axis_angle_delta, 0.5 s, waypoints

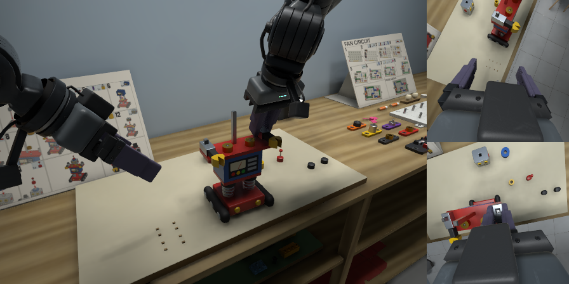R 241 -34 192, 40 4 -91, 12 -99 0, 19. L 146 227 225, 26 -58 -77, -91 -41 0, 90. Base. Camera -219 195 430, 85 -23 -47, -28 -96 -4

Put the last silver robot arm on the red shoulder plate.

right position: 0.0 0.0 -0.7; rotation: 0.93 -0.19 0.30 0.1; gripper: 1.0
left position: 0.0 0.0 0.0
base: 0.0 0.0 0.0
